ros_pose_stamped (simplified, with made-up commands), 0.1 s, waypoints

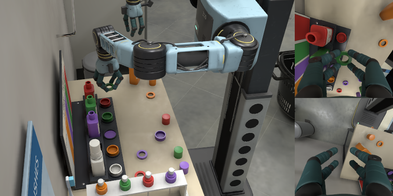R 336 -294 1000, 0 0 -100, -32 95 0, 28, tips 19 -22 131, 19 22 131, -19 22 131, -19 -22 131. L 467 -3 935, 0 0 -100, -95 -31 0, 15, tips 19 16 130, 19 -15 130, -19 -15 130, -19 16 130. Base. Camera 460 1059 1789, -10 -75 -66, -99 13 0
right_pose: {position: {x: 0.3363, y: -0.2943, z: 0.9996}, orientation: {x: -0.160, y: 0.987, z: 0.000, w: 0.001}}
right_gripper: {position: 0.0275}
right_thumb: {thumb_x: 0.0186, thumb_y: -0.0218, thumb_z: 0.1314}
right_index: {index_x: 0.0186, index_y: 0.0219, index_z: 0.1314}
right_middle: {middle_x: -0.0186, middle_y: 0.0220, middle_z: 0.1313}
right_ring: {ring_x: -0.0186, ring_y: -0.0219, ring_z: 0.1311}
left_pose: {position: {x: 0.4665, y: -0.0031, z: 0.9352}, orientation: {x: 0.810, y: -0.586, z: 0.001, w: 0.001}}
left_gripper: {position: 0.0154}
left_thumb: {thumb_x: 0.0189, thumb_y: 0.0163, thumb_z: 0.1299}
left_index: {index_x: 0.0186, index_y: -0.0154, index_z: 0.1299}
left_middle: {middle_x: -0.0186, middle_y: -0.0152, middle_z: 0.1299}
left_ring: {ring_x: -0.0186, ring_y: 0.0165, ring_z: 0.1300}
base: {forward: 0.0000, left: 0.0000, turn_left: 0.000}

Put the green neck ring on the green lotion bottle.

right_pose: {position: {x: 0.3365, y: -0.2946, z: 0.9994}, orientation: {x: -0.158, y: 0.987, z: 0.001, w: 0.002}}
right_gripper: {position: 0.0267}
right_thumb: {thumb_x: 0.0186, thumb_y: -0.0212, thumb_z: 0.1304}
right_index: {index_x: 0.0186, index_y: 0.0215, index_z: 0.1316}
right_middle: {middle_x: -0.0186, middle_y: 0.0224, middle_z: 0.1313}
right_ring: {ring_x: -0.0186, ring_y: -0.0225, ring_z: 0.1315}
left_pose: {position: {x: 0.5191, y: 0.0396, z: 0.9643}, orientation: {x: 0.810, y: -0.587, z: 0.000, w: 0.001}}
left_gripper: {position: 0.0008}
left_thumb: {thumb_x: 0.0190, thumb_y: 0.0093, thumb_z: 0.1271}
left_index: {index_x: 0.0186, index_y: -0.0024, index_z: 0.1249}
left_middle: {middle_x: -0.0186, middle_y: -0.0025, middle_z: 0.1249}
left_ring: {ring_x: -0.0186, ring_y: 0.0037, ring_z: 0.1247}
base: {forward: -0.0001, left: -0.0004, turn_left: 0.000}
